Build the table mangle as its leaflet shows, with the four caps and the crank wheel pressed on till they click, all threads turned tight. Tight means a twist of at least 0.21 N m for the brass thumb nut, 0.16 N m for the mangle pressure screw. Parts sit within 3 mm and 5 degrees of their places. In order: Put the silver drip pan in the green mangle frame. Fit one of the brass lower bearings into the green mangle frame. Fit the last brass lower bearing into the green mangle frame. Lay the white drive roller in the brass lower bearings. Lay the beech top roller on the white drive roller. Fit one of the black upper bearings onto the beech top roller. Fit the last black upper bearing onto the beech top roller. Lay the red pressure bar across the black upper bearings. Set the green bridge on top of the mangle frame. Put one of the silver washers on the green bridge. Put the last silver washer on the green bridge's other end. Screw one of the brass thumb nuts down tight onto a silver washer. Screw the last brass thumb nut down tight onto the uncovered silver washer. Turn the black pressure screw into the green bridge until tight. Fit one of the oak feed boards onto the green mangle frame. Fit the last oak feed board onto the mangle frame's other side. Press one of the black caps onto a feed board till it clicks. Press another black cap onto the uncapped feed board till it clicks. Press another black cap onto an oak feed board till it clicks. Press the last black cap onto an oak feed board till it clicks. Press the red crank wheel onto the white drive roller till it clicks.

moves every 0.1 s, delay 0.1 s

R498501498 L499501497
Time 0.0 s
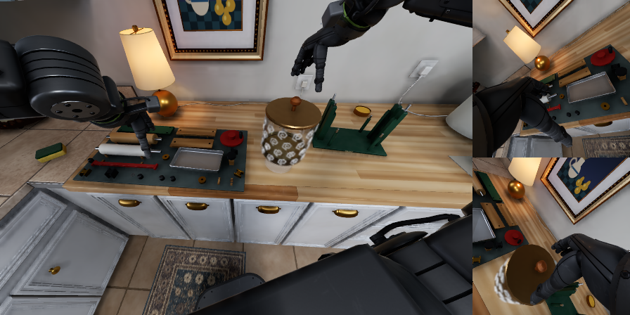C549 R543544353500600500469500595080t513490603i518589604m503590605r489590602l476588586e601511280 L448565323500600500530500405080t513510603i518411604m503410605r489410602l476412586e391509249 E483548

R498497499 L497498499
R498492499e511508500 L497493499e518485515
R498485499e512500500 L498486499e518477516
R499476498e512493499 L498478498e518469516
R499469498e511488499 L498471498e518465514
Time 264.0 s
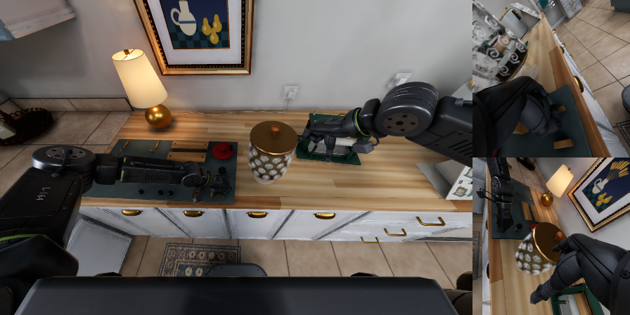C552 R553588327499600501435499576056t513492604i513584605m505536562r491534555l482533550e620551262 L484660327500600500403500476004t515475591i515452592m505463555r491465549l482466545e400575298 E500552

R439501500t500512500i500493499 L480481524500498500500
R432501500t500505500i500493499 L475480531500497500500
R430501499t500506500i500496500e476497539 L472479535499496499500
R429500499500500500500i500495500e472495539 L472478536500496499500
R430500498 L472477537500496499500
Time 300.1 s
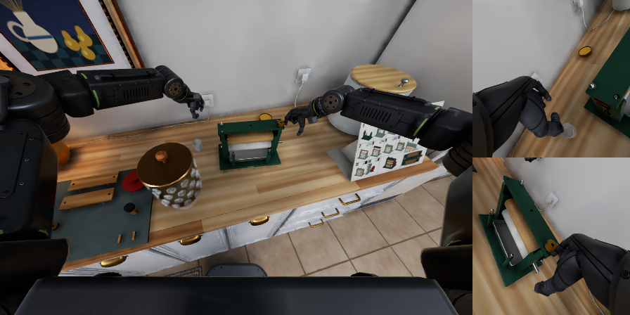C552 R557611374497600500441499581038t513503605i510571605m506536562r491534555l482533550e607551292 L462604387507600496478498403015t514480590i515441592m505463562r492466555l482467550e413540303 E500552

R480500502500491499500i503502500
R485500509500491499500i502507500
R491501514500491500500i501510500
R497501516500491500500i500513500
R502501517500492500500i499514500
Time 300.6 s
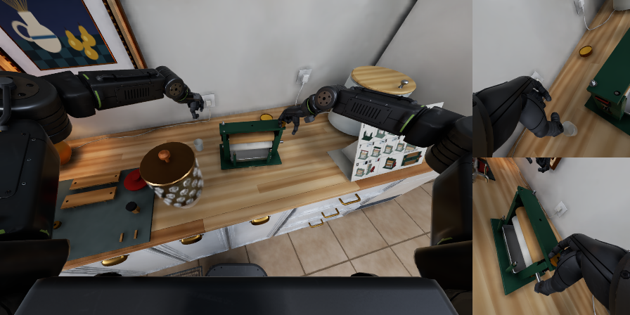C552 R552611377498600500430499572035t512503605i515567605m506536562r491534555l482533550e605553296 L463604388508600496478498402015t514480590i515441592m505463562r492466555l482467550e416541305 E500552

R508500516500493500500i497512499
R511499512501493500500i497506499
R513499506501492499500i498499500
R514499501501492499500i499496501
R514498497501492500500
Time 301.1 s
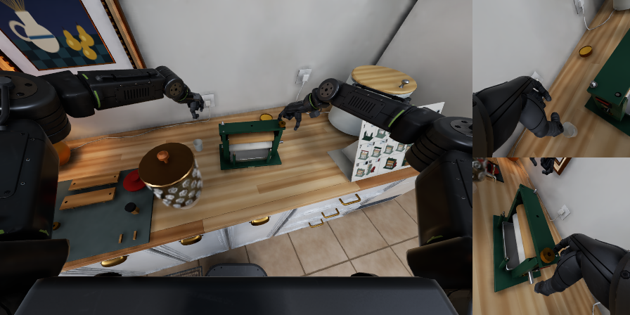C552 R556611382499600500422499563042t512503605i513580605m506536562r491534555l482533550e600556299 L463604387508600496478498403015t514480590i515441592m505463562r492466555l482467550e415541304 E500552

R513499493500492500500i500497500
R510500490500491500500i501495500
R507500487500491499500i501493501
R501499485500491499500i503491501
R496499484500491499500i504491502
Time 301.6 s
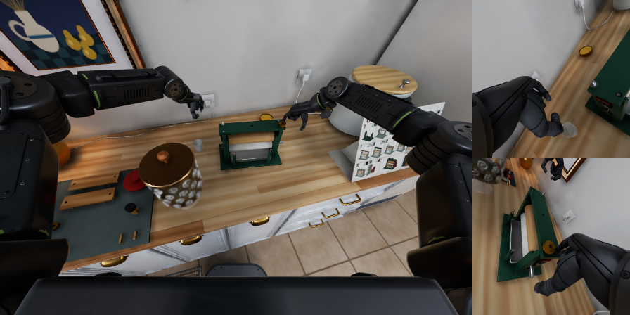C552 R560611379499600500416499554042t513503605i509580604m506536562r491534555l482533550e602558297 L463604387508600496478498403015t514480590i515441592m505463562r492466555l482467550e415541303 E500552

R488499484500491500500i505491501
R482499486500490499500
R481499495500490499500i504501500
R482500503500491499500i502506500
R488501506499493500500i501509500
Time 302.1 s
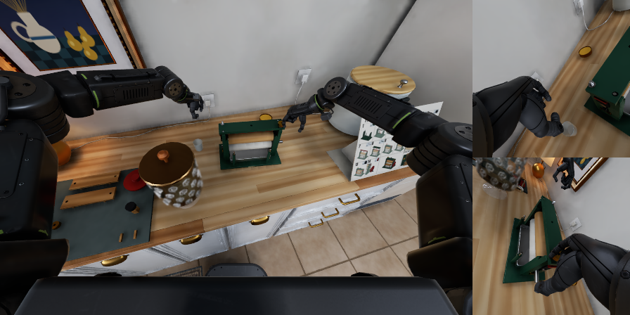C552 R557610377500600501410499543035t512503605i515565605m506536562r491534555l482533550e602559299 L462603388508600496478498403015t514480590i515441592m505463562r492466555l482467550e415541305 E500552

Ri500512500
R498501502500499500500i500512500
Ri499510500
Ri498508499
Ri497505499
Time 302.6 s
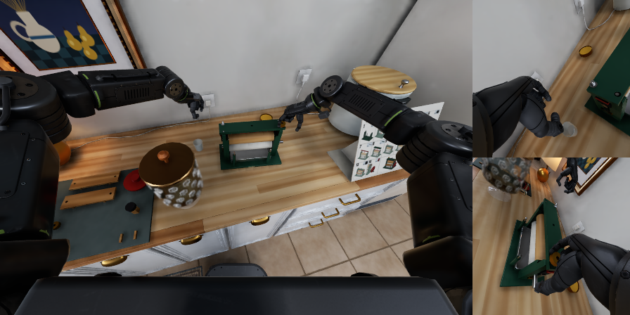C552 R555611378499600500408499539041t512503605i517577606m506536562r491534555l482533550e599559300 L463604387508600496478498403015t514480590i515441592m505463562r492466555l482467550e415541304 E500552

R498498500
R497498502i497499500
R497498503i496497500
R496498504i498496501
R496498504i499495501
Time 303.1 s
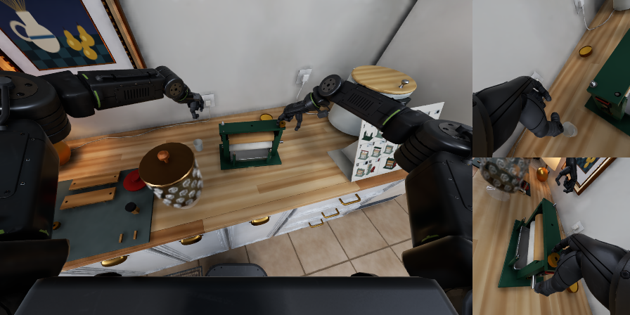C552 R554611379499600500408499539042t513503605i512580605m506536562r491534555l482533550e598559301 L463604387508600496478498403015t514480590i515441592m505463562r492466555l482467550e415541304 E500552

R498498505i500495500
R500499506i500496500
R502499506i500497500
R503499506i499497500
R505499504
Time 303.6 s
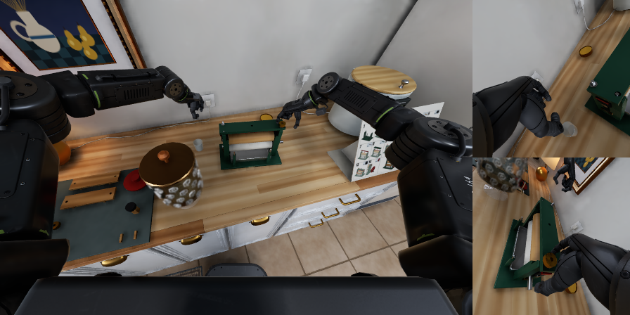C552 R554610382499600500408499539040t512503605i513577605m506536562r491534555l482533550e595560303 L463604387508600496478498403015t514480590i515441592m505463562r492466555l482467550e415541304 E500552

R506500503
R506500502i500497500
R506499501
R507499499
R508499498e498497501
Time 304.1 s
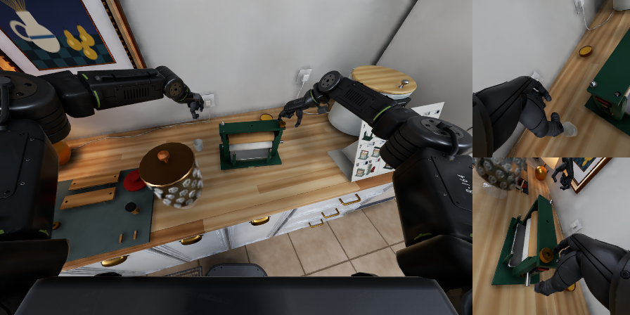C552 R556610384499600500408499539040t512503605i512577605m506536562r491534555l482533550e593560304 L463604387508600496478498403015t514480590i515441592m505463562r492466555l482467550e415541304 E500552

R508499497
R508499496i501494501
R507499494
R506499492
R506499491i502492501
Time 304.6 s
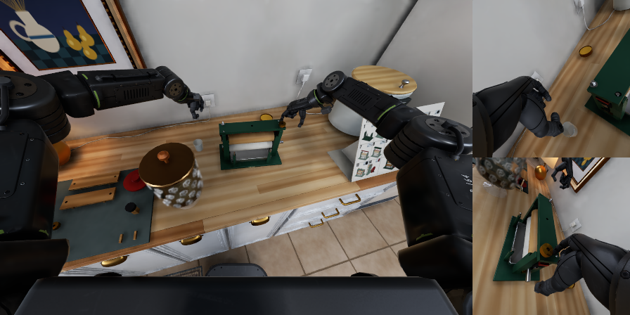C552 R559611383499600501408499539041t513503605i511578605m506536562r491534555l482533550e594559303 L463604387508600496478498403015t514480590i515441592m505463562r492466555l482467550e415541303 E500552

R504499490
R502499489i504492501
R500500488i504493501
R498500487i505495501
R495500487
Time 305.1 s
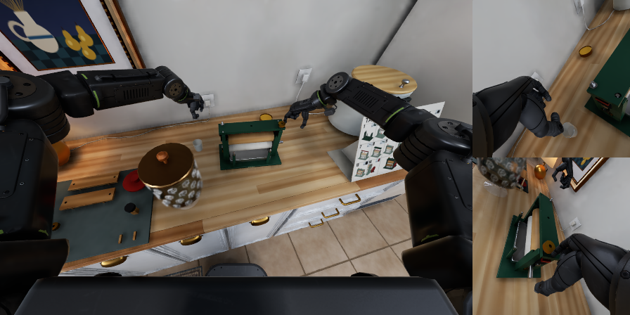C552 R560611380499600501408499540038t512503605i511571605m506536562r491534555l482533550e597559300 L463604387508600496478498403015t514480590i515441592m505463562r492466555l482467550e414540303 E500552

R493499488i504502500
R492499491i503505500
R492500493i502508500
R491500495i501510500
R491500496i500512500
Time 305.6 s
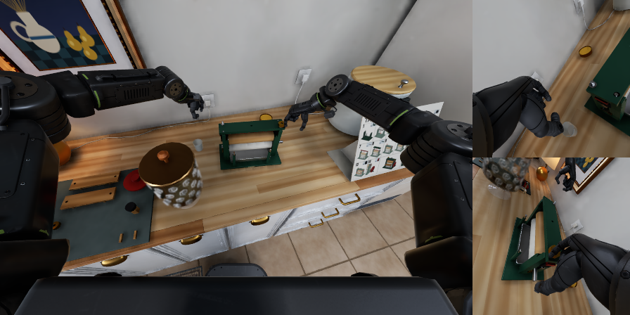C552 R559610378499600501408499539035t512503605i515566606m506536562r491534555l482533550e600559299 L463604387508600496478498403015t514480590i515441592m505463562r492466555l482467550e415541304 E500552

R489500497i500514499
R489500499i500516499
R488500501i498518498
R489500503i497518498
R491500505i496513497
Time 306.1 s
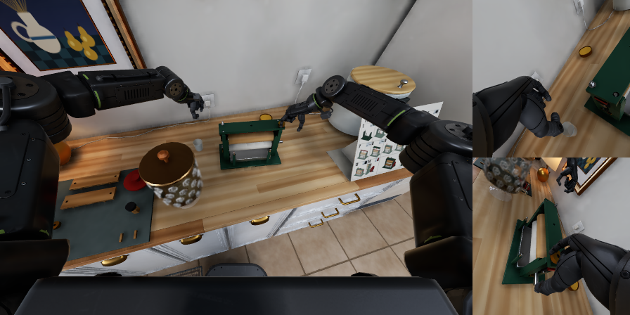C552 R556611378500600500408499539040t512503605i517576606m506536562r491534555l482533550e600559300 L463604388508600496478498402015t514480590i515441592m505463562r492466555l482467550e415541305 E500552

R494499506i496507498
R496499504i498496500
R497498503i499491502
R498499503i500491502
R499499505
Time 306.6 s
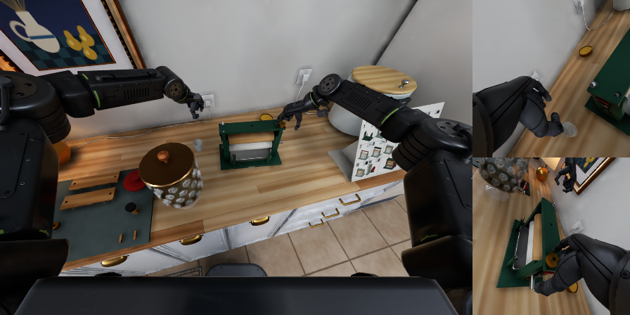C552 R554611380499600500408499539042t513503605i512580605m506536562r491534555l482533550e597559301 L463604387508600496478498403015t514480590i515441592m505463562r492466555l482467550e415541304 E500552

R501500506i500495501
R502500506i500495500
R504500505
R505499503i500496500
R506499502
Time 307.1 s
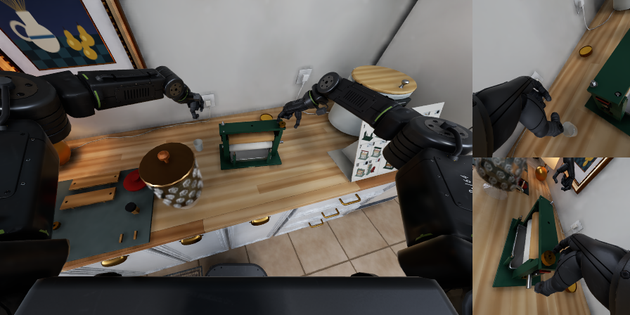C552 R555611382499600500408499539040t512503605i513576605m506536562r491534555l482533550e594560303 L463604387508600496478498403015t514480590i515441592m505463562r492466555l482467550e415541304 E500552

R506499501
R507499500
R508499499i500495500
R509499498
R509499496i500494500
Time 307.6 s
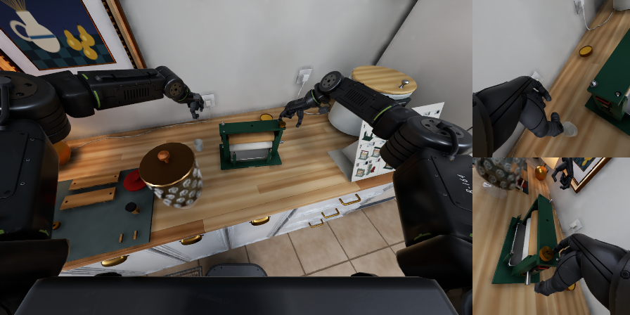C552 R557611384499600500408499539041t512503605i512578605m506536562r491534555l482533550e593560304 L463604387508600496478498403015t514480590i515441592m505463562r492466555l482467550e415541304 E500552

R508499494
R507499492i501493501
R505499490
R504499489
R502499488i503493501
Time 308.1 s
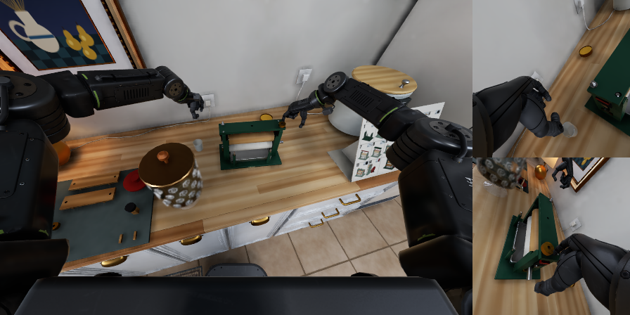C552 R560611382500600501408499540040t513503605i510576605m506536562r491534555l482533550e595560302 L463604387508600496478498403015t514480590i515441592m505463562r492466555l482467550e415541303 E500552

R500499488i504494501
R497499487e503497499
R498498497500500500500i505497501e493502504
Ri504502501
Ri503505500
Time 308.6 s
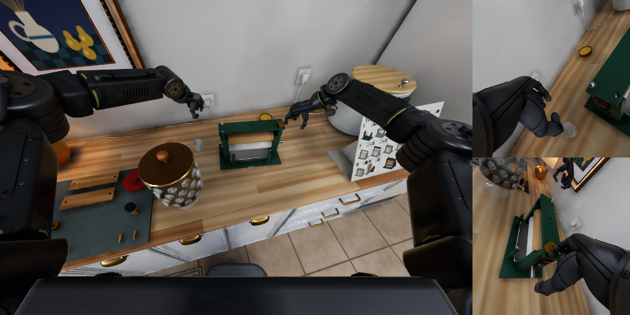C552 R561610381499600501409499540035t512503605i514567606m506536562r491534555l482533550e598559300 L462604387508600496478498403015t514480590i515441592m505463562r492466555l482467550e414541304 E500552

Ri501507500
Ri500510499
R497499499i500512499
Ri500513499
Ri500513499
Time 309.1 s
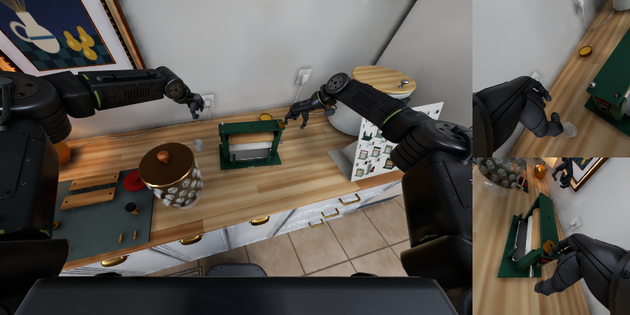C552 R561611382499600501409499541036t512503605i515568606m506536562r491534555l482533550e597560301 L463604387508600496478498403015t514480590i515441592m505463562r492466555l482467550e415541304 E500552

R496500497500499500500i499514499
R497502496500498499500i499515498
R497503494i498516498
R495503493i498516497
R493502492i499515497
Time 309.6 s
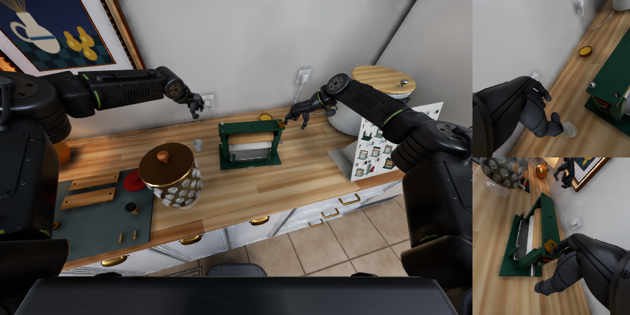C552 R561611381500600501408500539038t512503605i512572606m506536562r491534555l482533550e597560301 L462604387508600496478498403015t514480590i515441592m505463562r492466555l482467550e414541304 E500552

R492501491i500515497
R491501491i502515498
R489501491i503515498
R487501491i504516498
R486501492i504517497
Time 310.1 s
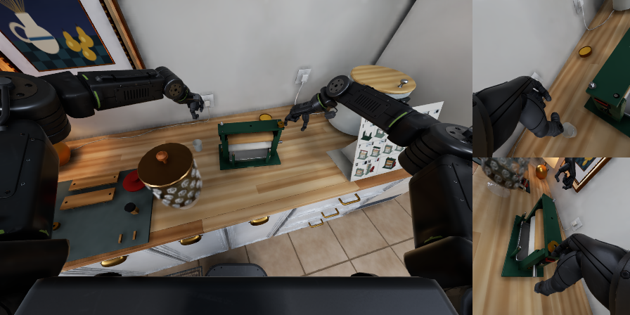C552 R560611378500600501408499540038t513503605i510572605m506536562r491534555l482533550e599560299 L462604387507600496478498403015t514480590i515441592m505463562r492466555l482467550e413541304 E500552

R486501494i505519497
R485501497i504521497
R486501500i503523496
R487502503i502523496
R490501504i499513496
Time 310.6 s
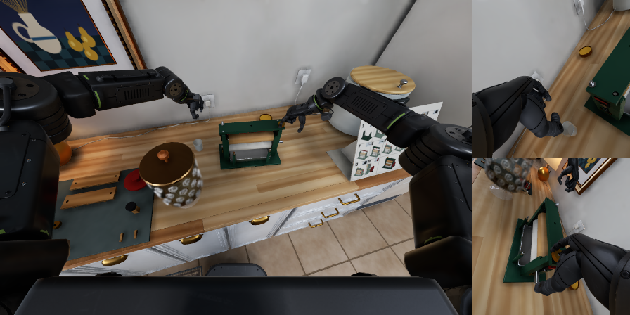C552 R557612377500600501408500539045t512503605i517586604m506536562r491534555l482533550e600560300 L462604388508600496478498402015t514480590i515441592m505463562r492466555l482467550e415541305 E500552

R493500503i496494501
R495498501i496485503
R496498501i497485503
R497499503
R497500505i499493501
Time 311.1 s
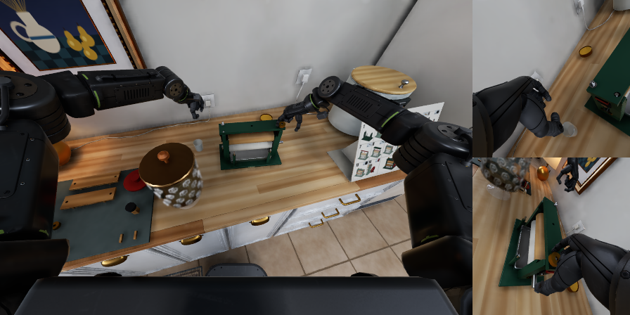C552 R554612379500600501408500539042t512503605i513581605m506536562r491534555l482533550e598560301 L463604387508600496478498403015t514480590i515441592m505463562r492466555l482467550e415541304 E500552

R498500507i499493501
R501500507500500500500
R503499506i499495500
R504499504
R505499503i499495500
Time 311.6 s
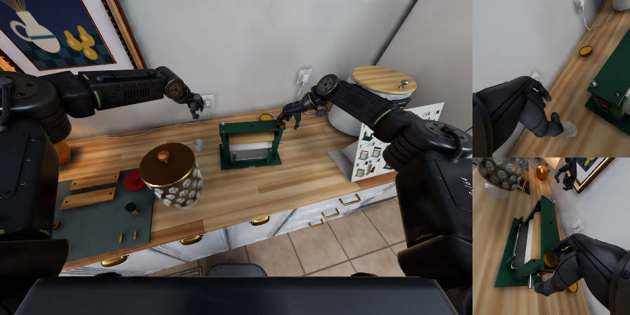C552 R554612382500600500408500539040t512503605i513577605m506536562r491534555l482533550e595561302 L463604387508600496478498403015t514480590i515441592m505463562r492466555l482467550e415541304 E500552

R506499502
R507499502
R508499501i500494500
R509499499
R509499497
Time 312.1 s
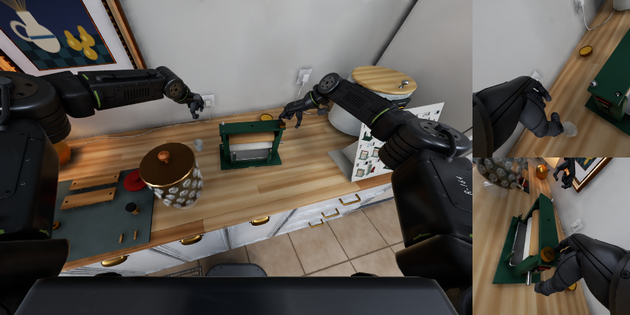C552 R557612383500600500408500539041t512503605i512577605m506536562r491534555l482533550e593561303 L463604387508600496478498403015t514480590i515441592m505463562r492466555l482467550e415541304 E500552

R509499495i500493501
R508499494i501492501
R507499492
R505499491i503492501
R504499489i504492501
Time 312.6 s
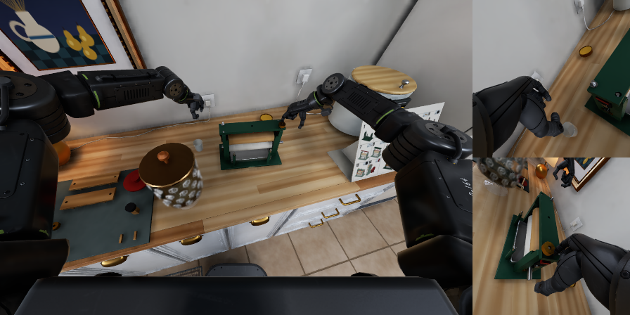C552 R560612382500600501408500539040t513503605i510577605m506536562r491534555l482533550e595561302 L463604387508600496478498403015t514480590i515441592m505463562r492466555l482467550e415541303 E500552

R502499488i504492501
R499499487i504494501
R497499487i504498501e504498497
R495499489i504502501
R494500491i503506500
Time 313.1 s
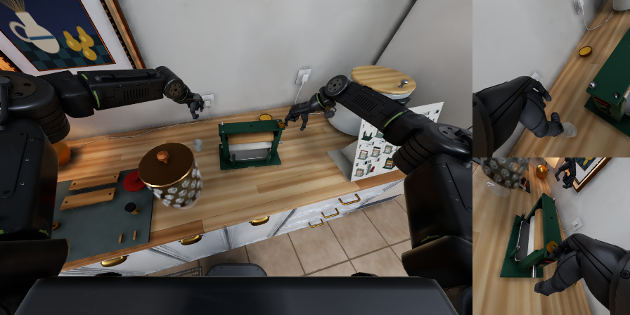C552 R560612380500600501408500539035t512503605i513566606m506536562r491534555l482533550e598561300 L463604387508600496478498403015t514480590i515441592m505463562r492466555l482467550e414541304 E500552

R492500493i502508500
R492500494i501510499
R491500494i500512499
R490500495i500513499
R489500497i500515499
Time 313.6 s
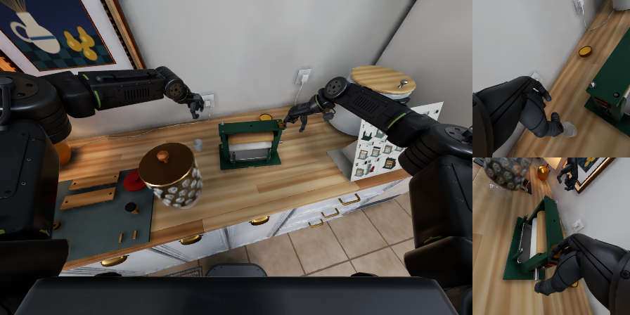C552 R559612377500600501408500539036t512503605i515567606m506536562r491534555l482533550e600560299 L462604388508600496478498403015t514480590i515441592m505463562r492466555l482467550e414541304 E500552

R489500499i499516498
R489500501i497516498
R490499504i496514497
R492499505
R494499504
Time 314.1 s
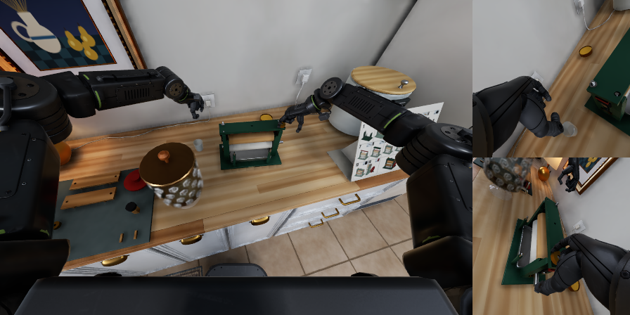C552 R555612378500600500408500538043t512503605i514583604m506536562r491534555l482533550e599561300 L463604388508600496478498403015t514480590i515441592m505463562r492466555l482467550e415541304 E500552

R496499503i498497501
R497499504i500492502
R498499505i500491502
R499499505
R501499506i500496501
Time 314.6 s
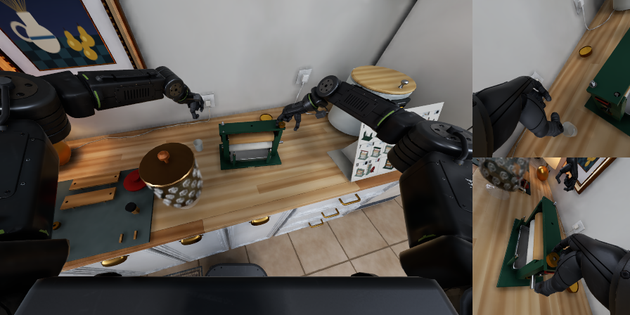C552 R554612380500600500408500539042t513503605i513579605m506536562r491534555l482533550e596561302 L463604387508600496478498403015t514480590i515441592m505463562r492466555l482467550e415541304 E500552

R502499506i500496500
R504500505i499495500
R506500503
R506499501
R507499500
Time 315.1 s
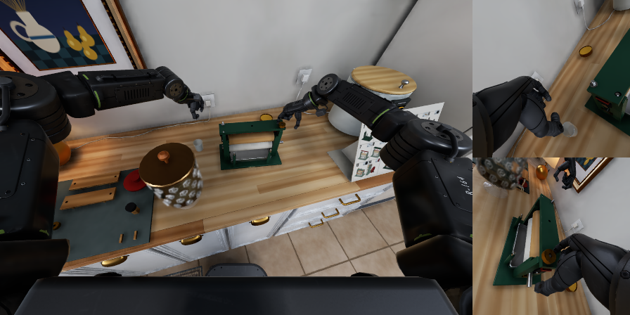C552 R555612383500600500408500539041t512503605i512577605m506536562r491534555l482533550e594561303 L463604387508600496478498403015t514480590i515441592m505463562r492466555l482467550e415541304 E500552

R507499500i500495501
R508499499
R508499497i501493501
R509499495i501492501
R508499493
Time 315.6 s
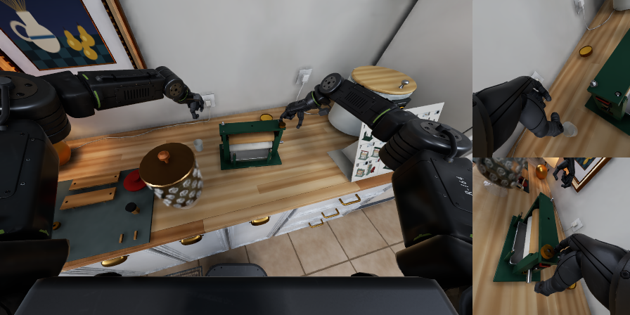C552 R558612383500600500408500539042t512503605i511579605m506536562r491534555l482533550e593561303 L463604387508600496478498403015t514480590i515441592m505463562r492466555l482467550e415541304 E500552

R507499491i502490501
R505499490
R504499489i504489501
R501499487
R499499486i505492500
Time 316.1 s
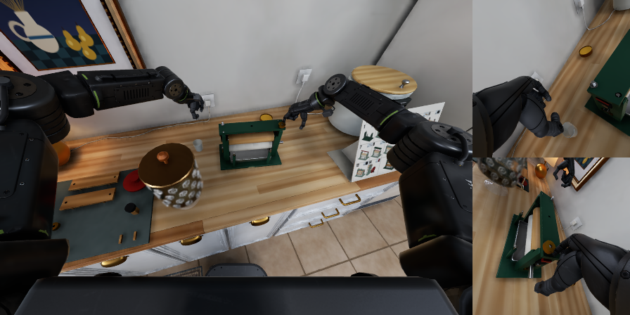C552 R560612381500600501408500540039t512503605i510575605m506536562r491534555l482533550e596561300 L463604387508600496478498403015t514480590i515441592m505463562r492466555l482467550e415540303 E500552

R496499486i505494500
R494500487i505499500
R493500490i503504501e500499501
R493500494i502506501e499497501
R492500495i501509501
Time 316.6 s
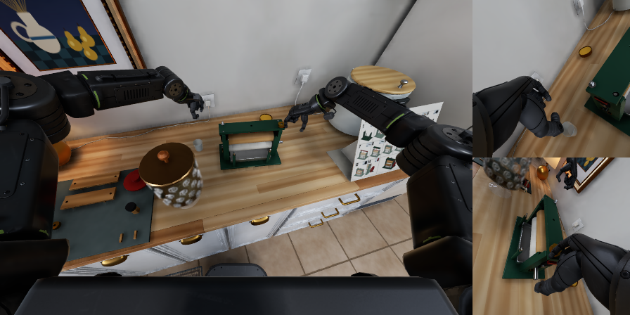C552 R560612378500600501408500539035t512503605i515565605m506536562r491534555l482533550e600561300 L463604387508600496478498403015t514480590i515441592m505463562r492466555l482467550e415541304 E500552

R492500496i501510500
R491500497i500512499
R490499498i499513499
R489499500i499514499
R489499502i498516498
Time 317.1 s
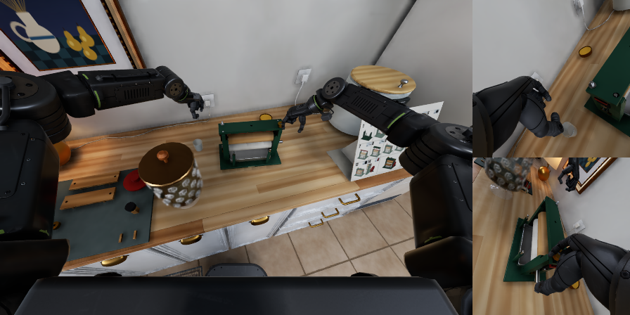C552 R557612377500600500408500539036t512503605i516567606m506536562r491534555l482533550e600560299 L462604388507600496478498403015t514480590i515441592m505463562r492466555l482467550e414541304 E500552

R489499504i498518498
R489499506i497520497
R498500500i497522497
Ri496525496
Ri495526495
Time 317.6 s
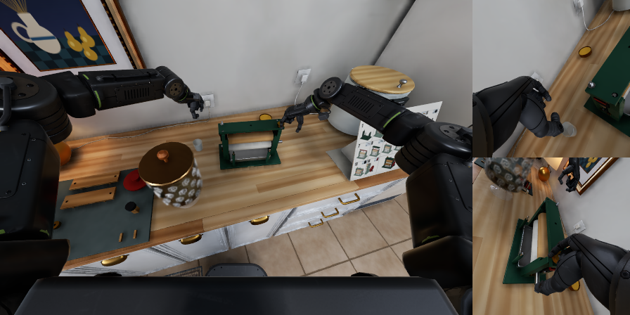C552 R556612378500600500408500538036t512503605i516568606m506536562r491534555l482533550e598560301 L462604388508600496478498402015t514480590i515441592m505463562r492466555l482467550e414541305 E500552

Ri495523494
Ri494523494
Ri494523493
R495497503t500501500i495509498
R497491501t500507500i497499500
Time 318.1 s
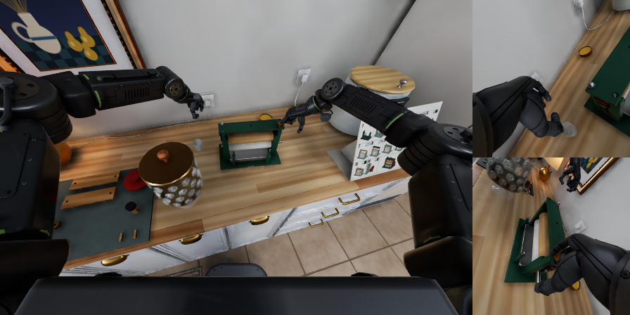C552 R557612377500600500407500538039t512503605i515573606m506536562r491534555l482533550e599561300 L462604388507600496478498402015t514480590i515441592m505463562r492466555l482467550e414541305 E500552

R497485500500502500500t500509500i498496500
R492484506t500503500i498496500
R486489513t500502500
R480494521i498499500
R478501524t500503500i498503500
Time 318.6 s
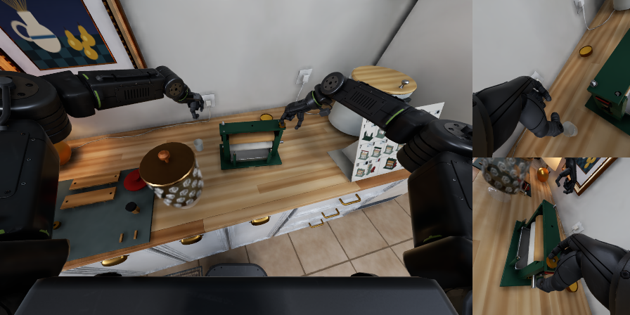C552 R554608379500600500408500539028t512510605i513565606m506536562r491534555l482533550e599559300 L463604388508600496478498403015t514480590i515441592m505463562r492466555l482467550e415541304 E500552

R482509518
R488513509
R494511502
hold
hold
